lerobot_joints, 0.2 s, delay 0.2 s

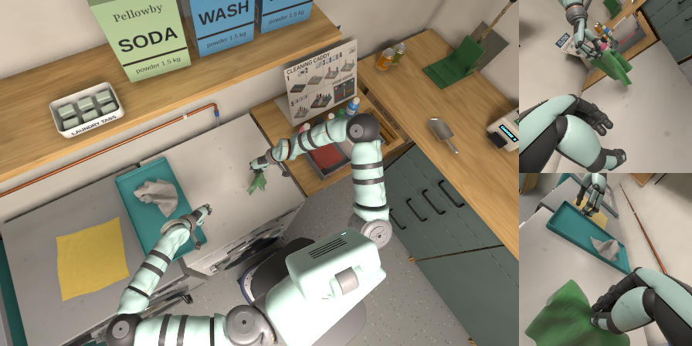R joints 128 52 -143 111 23 6 91, 472 -122 174, 1 2 -100, 56 83 2, 0, tips 12 30 105, 18 41 105, 4 41 106. L joints 75 76 -78 118 106 -40 -1, 438 153 161, 4 -8 -100, -42 90 -9, 30, tips 13 -18 104, 18 -60 105, 3 -61 105. Torso joints 301. Base. Camera 130 175 1234, 29 -26 -92, -59 -81 4
{"right_j1.pos": 127.8, "right_j2.pos": 51.9, "right_j3.pos": -143.1, "right_j4.pos": 111.4, "right_j5.pos": 23.5, "right_j6.pos": 5.8, "right_j7.pos": 90.6, "right_grip.pos": 0, "right_thumb_x.pos": 12.3, "right_thumb_y.pos": 29.9, "right_thumb_z.pos": 105.0, "right_index_x.pos": 18.3, "right_index_y.pos": 40.8, "right_index_z.pos": 105.1, "right_middle_x.pos": 4.1, "right_middle_y.pos": 41.5, "right_middle_z.pos": 106.0, "left_j1.pos": 74.8, "left_j2.pos": 75.8, "left_j3.pos": -78.2, "left_j4.pos": 118.0, "left_j5.pos": 106.1, "left_j6.pos": -39.8, "left_j7.pos": -1.2, "left_grip.pos": 37, "left_thumb_x.pos": 12.6, "left_thumb_y.pos": -17.8, "left_thumb_z.pos": 104.3, "left_index_x.pos": 17.8, "left_index_y.pos": -60.3, "left_index_z.pos": 105.0, "left_middle_x.pos": 3.2, "left_middle_y.pos": -60.8, "left_middle_z.pos": 105.4, "t1.pos": 300.6, "forward.pos": 0.0, "left.pos": 0.0, "turn_left.pos": 0.0}

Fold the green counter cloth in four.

{"right_j1.pos": 133.7, "right_j2.pos": 60.2, "right_j3.pos": -146.7, "right_j4.pos": 121.2, "right_j5.pos": 45.2, "right_j6.pos": -7.8, "right_j7.pos": 83.3, "right_grip.pos": 1, "right_thumb_x.pos": 13.2, "right_thumb_y.pos": 42.2, "right_thumb_z.pos": 101.1, "right_index_x.pos": 17.0, "right_index_y.pos": 33.4, "right_index_z.pos": 101.9, "right_middle_x.pos": 3.7, "right_middle_y.pos": 37.8, "right_middle_z.pos": 103.9, "left_j1.pos": 75.0, "left_j2.pos": 75.9, "left_j3.pos": -78.2, "left_j4.pos": 118.1, "left_j5.pos": 106.1, "left_j6.pos": -39.9, "left_j7.pos": -1.0, "left_grip.pos": 38, "left_thumb_x.pos": 12.2, "left_thumb_y.pos": -18.4, "left_thumb_z.pos": 104.7, "left_index_x.pos": 17.2, "left_index_y.pos": -61.0, "left_index_z.pos": 105.0, "left_middle_x.pos": 3.2, "left_middle_y.pos": -60.4, "left_middle_z.pos": 105.6, "t1.pos": 300.0, "forward.pos": 0.0, "left.pos": -0.2, "turn_left.pos": 0.0}
